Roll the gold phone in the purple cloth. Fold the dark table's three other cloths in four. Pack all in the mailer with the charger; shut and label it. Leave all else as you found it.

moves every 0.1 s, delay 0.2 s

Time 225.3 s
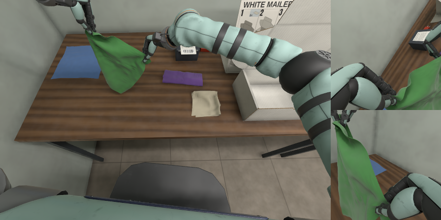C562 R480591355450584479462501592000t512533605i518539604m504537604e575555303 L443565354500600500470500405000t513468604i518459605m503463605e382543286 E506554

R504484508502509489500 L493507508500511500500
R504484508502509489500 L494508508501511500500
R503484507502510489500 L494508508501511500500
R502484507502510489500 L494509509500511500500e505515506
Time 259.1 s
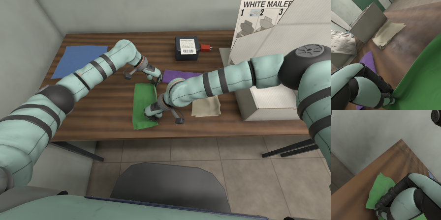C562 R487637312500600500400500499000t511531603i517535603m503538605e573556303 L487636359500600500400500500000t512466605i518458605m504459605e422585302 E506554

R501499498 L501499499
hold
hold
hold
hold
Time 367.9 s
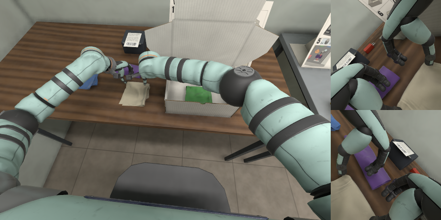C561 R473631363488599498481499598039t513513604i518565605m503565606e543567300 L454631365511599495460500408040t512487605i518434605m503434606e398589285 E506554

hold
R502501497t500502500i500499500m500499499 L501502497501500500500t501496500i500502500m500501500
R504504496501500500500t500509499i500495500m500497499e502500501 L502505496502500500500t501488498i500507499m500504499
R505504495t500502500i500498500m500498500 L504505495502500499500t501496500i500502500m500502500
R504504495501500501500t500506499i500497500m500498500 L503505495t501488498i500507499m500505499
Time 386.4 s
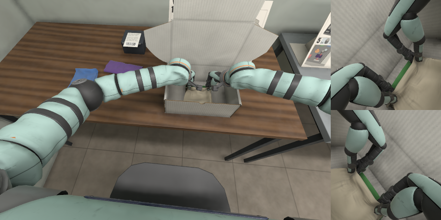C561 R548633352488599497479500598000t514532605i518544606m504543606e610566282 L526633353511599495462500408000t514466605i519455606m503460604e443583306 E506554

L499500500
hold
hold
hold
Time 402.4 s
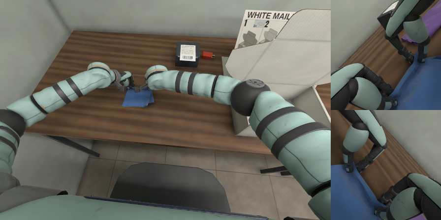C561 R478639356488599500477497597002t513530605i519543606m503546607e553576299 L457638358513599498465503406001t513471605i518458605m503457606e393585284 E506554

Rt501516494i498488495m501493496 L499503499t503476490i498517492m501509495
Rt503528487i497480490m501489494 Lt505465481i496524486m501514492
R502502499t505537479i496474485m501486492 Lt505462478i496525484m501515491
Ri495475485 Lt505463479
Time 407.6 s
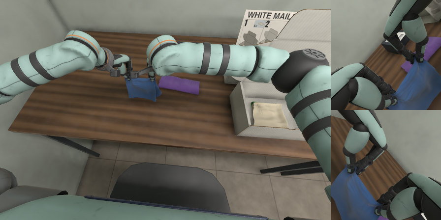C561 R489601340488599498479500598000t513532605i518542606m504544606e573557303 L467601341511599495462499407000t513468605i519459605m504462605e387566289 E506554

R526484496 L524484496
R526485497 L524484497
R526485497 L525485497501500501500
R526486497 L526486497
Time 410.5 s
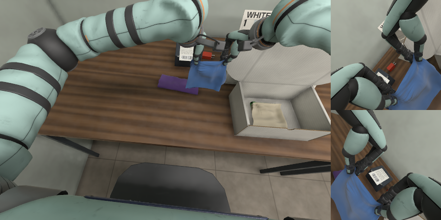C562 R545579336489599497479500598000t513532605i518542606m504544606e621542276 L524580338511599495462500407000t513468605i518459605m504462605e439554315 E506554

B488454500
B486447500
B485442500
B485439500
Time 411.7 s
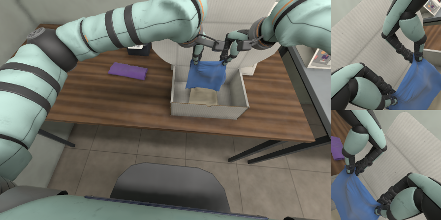C561 R544579337488599498479500598000t513532605i518542606m504544606e617543278 L523580339510599496462500407000t513468605i518459605m504462605e435554317 E506554

hold
hold
hold
hold
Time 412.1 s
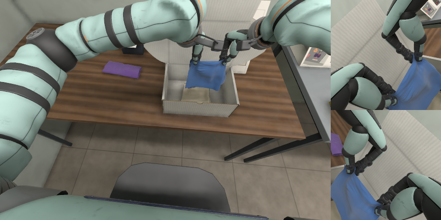C561 R544579337489599498479500598000t513532605i518542606m504544606e618542277 L523580338511599495462500407000t513468605i518459605m504462605e436554316 E506554

hold
hold
hold
hold
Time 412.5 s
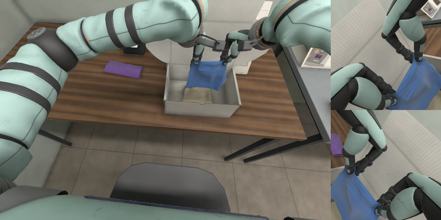C561 R545579337488599498479500598000t513532605i518542606m504544606e618542277 L524580338510599495462500407000t513468605i518459605m504462605e437554316 E506554

hold
L498498499
hold
hold
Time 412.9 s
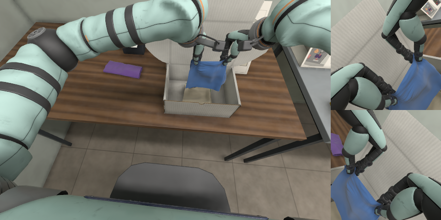C561 R545579337489599498479500598000t513532605i518542606m504544606e619542276 L524580338510599495462500407000t513468605i518459605m504462605e437554316 E506554

hold
hold
hold
hold
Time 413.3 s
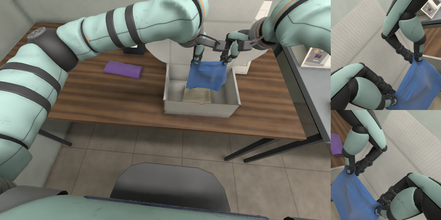C561 R545579337488599498479500598000t513532605i518542606m504544606e619542276 L524580338510599495462500407000t513468605i518459605m504462605e437554316 E506554

hold
R499500499 L499500499
R499502499 L499502499
R499505499 L499504499
R499507498 L499507499
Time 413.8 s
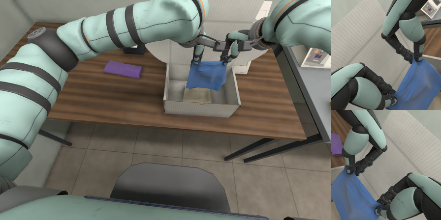C561 R545580337488599498479500598000t513532605i518542606m504544606e619543276 L524581338510599496462500407000t513468605i518459605m504462605e437554316 E506554

R499510498 L499510498
R499513497 L499512497500500499500
R499514496 L498513497
R499514496 L499513497
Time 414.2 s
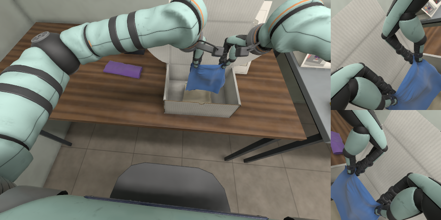C561 R545584336489599498479500598000t513532605i518542606m504544606e619546276 L524585338511599495462500407000t513468605i518459605m504462605e437558315 E506554

R499514496 L499513496
R499513495 L498513495
R498513492 L498513493
R498513491 L498513491
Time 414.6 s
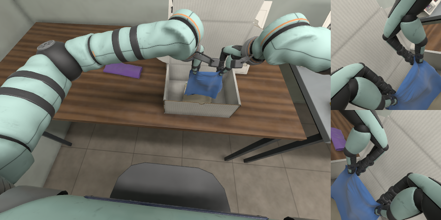C561 R545592335488599498479500598000t513532605i518542606m504544606e619550275 L524592337511599495462500407000t513468605i518459605m504462605e436562315 E506554

R499512491 L498512490
R499512490 L498512490
R498512489 L499512489
R498512488 L498512488
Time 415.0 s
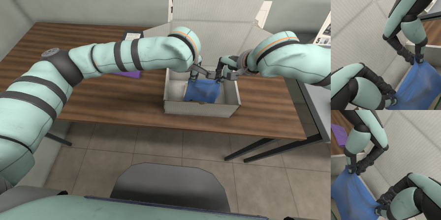C561 R544598332488599498479500598000t513532605i518542606m504544606e620553274 L523598333511599495462500407000t513468605i518459605m504462605e435566313 E506554

R499512489 L498512489
R499511491 L498512491
R499512497 L499513497
R499513502 L499513503
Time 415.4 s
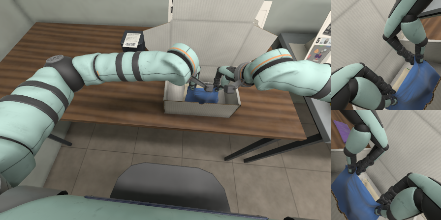C561 R544604327488599498479500598000t513532605i518542606m504544606e621557272 L523604329511599495462500407000t513468605i518459605m504462605e435570312 E506554

R500513506 L499513506
R500512508 L500511507
R500511509 L500510509
R500509510 L500510510
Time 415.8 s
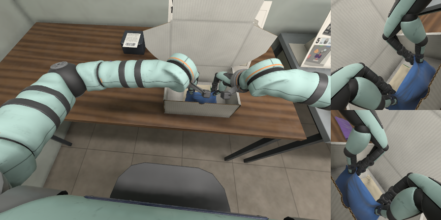C561 R544610329488599497479500598000t513532605i518542606m504544606e620561272 L523610331511599495462500407000t513468605i518459605m504462605e435574311 E506554

R500509510 L500510510
R501509511 L500509511
R501509512 L500509512
R501509512 L500509512
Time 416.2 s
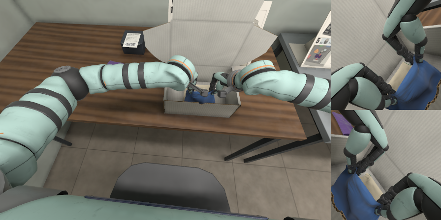C561 R545615334489599497479500598000t513532605i518542606m504544606e618564274 L524615335511599495462500407000t513468605i518459605m504462605e435576310 E506554

R500509511 L500509511
R500509511 L500509511
R500509511 L500509511
R501509510 L500510511
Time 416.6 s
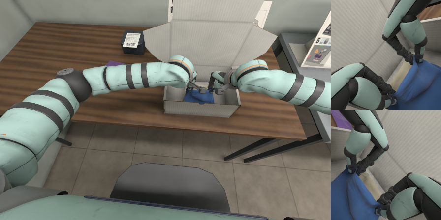C561 R545620339489599497479500598000t513532605i518542606m504544606e616567275 L524620341511599495462500407000t513468605i518459605m504462605e437577309 E506554

R501509510 L500510510
R500509511 L500509510
R500509511 L500509511
R500509511 L500509511
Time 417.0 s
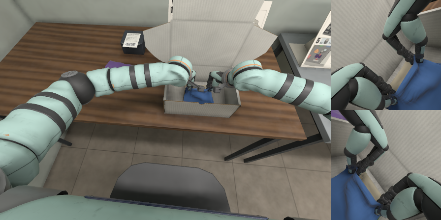C561 R546625344489599497479500598000t513532605i518542606m504544606e613570277 L525625346511599495462500407000t513468605i518459605m504462605e438579309 E506554

R501509511 L500509511
R501508510 L500508511
R500506508 L500506509
R500505507 L500504506
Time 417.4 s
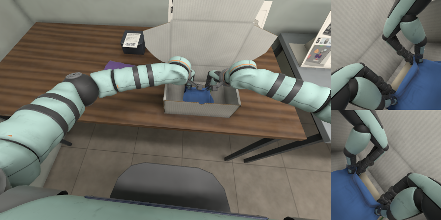C561 R546630350488599497479500598000t513532605i518542606m504544606e610572279 L525630352511599495462500407000t513468605i518459605m504462605e441580308 E506554

R500503504 L499503504
R500500502 L499501502
hold
hold
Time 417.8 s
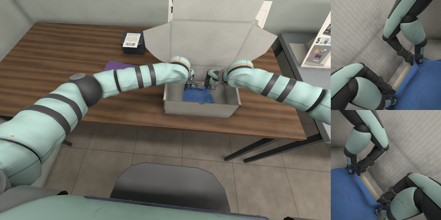C561 R546632353488599498479500598000t513532605i518542606m504544606e609573280 L526632355511599495462500407000t513468605i518459605m504462605e442580308 E506554

R499499499
hold
hold
hold
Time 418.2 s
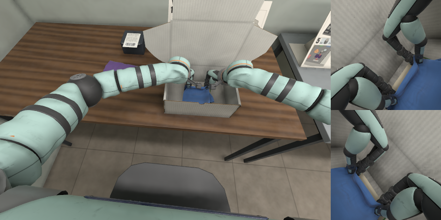C561 R546633353489599498479500598000t513532605i518542606m504544606e609574280 L526632355511599495462500407000t513468605i518459605m504462605e442580308 E506554

R499498499 L498498499
R498498499
L498499499
hold
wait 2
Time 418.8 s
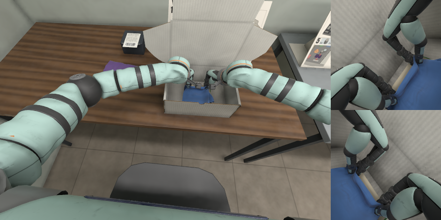C561 R546633353489599498479500598000t513532605i518542606m504544606e608574280 L525633355511599495462500407000t513468605i518459605m504462605e442580308 E506554

R500498499502500500500t504532482i497477487m501488493 L499498500502500499500t504468482i496522487m501508494
R500498500503500501500t502517492i499493496m500498496 L499497500504500498500t502483492i498507496m500498498
R500498500504500501500t500498499i500508499m501508499 L499498500504500498500t500502499i499491500m500486501
R500498500504500501500t500490500i500514500m501512499 L500498500504500499500t499510500i500485501m500482502
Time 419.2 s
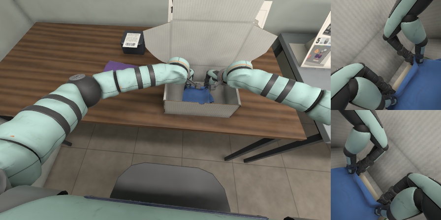C561 R546632353488599500479498598000t513532604i518543606m501544606e609574279 L525632355513599498462503407000t513468604i518458605m503461604e441581308 E506554

R501498500504500501500t500487501i499514499m502512500 L500498500504500499500t500513501i500484500m500484501
R501497500504500501500m501508501 L500498500504501498500t500510501i500489500m500491500
R500498500504500501500t500496500i500503500m501503500 L500498501504501498500t500504500i500496499m500497499
R500498500504500501500 L500498500504500498500i500501500
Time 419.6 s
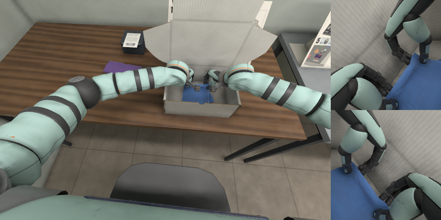C561 R547632354486599506479491597022t513522604i518557605m504557605e610576277 L526632356515599504462509408022t513478605i518443605m503443605e440582307 E506554

R500498500504500501500t500501500m500499500 L500498500504500498500i500501500m500501500
R500498500504500501500 L499498500503500499500
L499498499502500499500
R499498499501500500500
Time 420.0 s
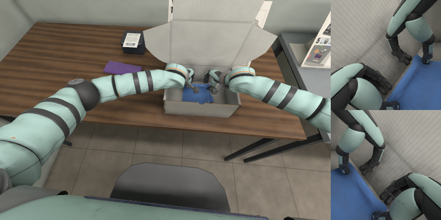C561 R547632354485598512479485597023t513522604i518557605m504557605e611578275 L526632357517598509462515409022t513478604i518443605m503443605e439584306 E506554

hold
hold
R499494499 L500494499
R499488499 L500488499
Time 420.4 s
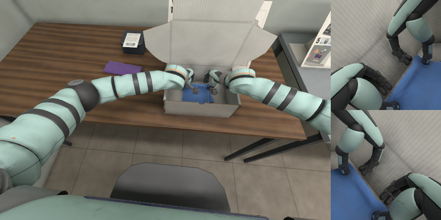C561 R547632354485598513479484597022t513522604i518557605m504557605e611578275 L526632357517598510462516409022t513478604i518443605m503443605e439584306 E506554

R499479499 L499479499500499501500e500489506
R499472498500500499500 L499473498499499501500e499485508
R498469495498500499500 L499470495497500501500
R497469492496500499500e504476507 L499469492496500501500
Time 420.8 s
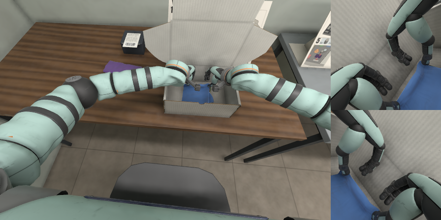C561 R547624354485598513480484597022t513522604i518557605m504557605e612574276 L526624356517598510463515408022t513478604i518443605m503444605e438580308 E506554

R497470488495500499500 L498469487496500502500
R495470484495500499500 L497471483496500502500
R494472480495500499500 L496472480495500502500
R495475478495500499500 L496475479495500502500
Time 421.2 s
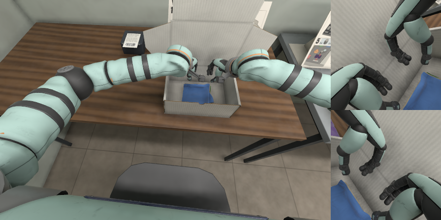C561 R546611349486599506479491597022t513522604i518557605m504557605e615564278 L525611351514599504462509408022t513478604i518443605m503444605e437574311 E506554

R495482482 L496481483
R496488488498499499500 L497488488498500501500
R498494494 L498494493
hold
